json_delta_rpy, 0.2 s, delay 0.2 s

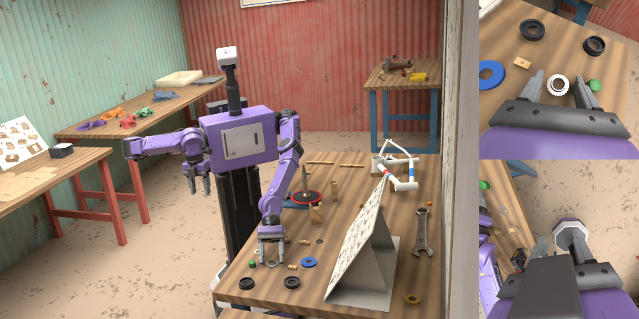R 470 -280 221, 0 0 -100, -60 -80 0, 51. L 742 -109 19, 70 -31 -65, -40 -92 0, 59. Base. Camera 2061 -484 933, -91 21 -35, 27 95 -13

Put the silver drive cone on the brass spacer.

{"left": {"grip": 0.35}}
